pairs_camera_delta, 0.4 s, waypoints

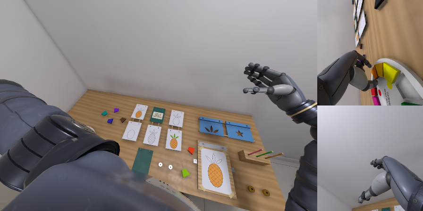R 297 -90 345, -88 -35 33, 47 -78 42, 96, tips 15 -12 123, 21 106 124, 4 106 125, -13 107 122, -28 104 102. L -468 202 714, -20 1 98, -95 23 -19, 27, tips 15 -16 124, 15 -72 126, 7 -44 63, -10 -42 57, -22 -41 52. Base. Camera 720, 0 -62 -79

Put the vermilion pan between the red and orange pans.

R: position x=+0 y=+0 z=+0 | L: position x=+26 y=-12 z=-21 rotation rx=-0.1 ry=+1.2 rz=+1.6 grip=+1 thumb thumb_x=+0 thumb_y=-1 thumb_z=+0 index index_x=+0 index_y=-4 index_z=+0 middle middle_x=+0 middle_y=+1 middle_z=+10 ring ring_x=+0 ring_y=+1 ring_z=+7 little little_x=+1 little_y=+2 little_z=+6 | base forward=+0 left=+0 turn_left=+0.0
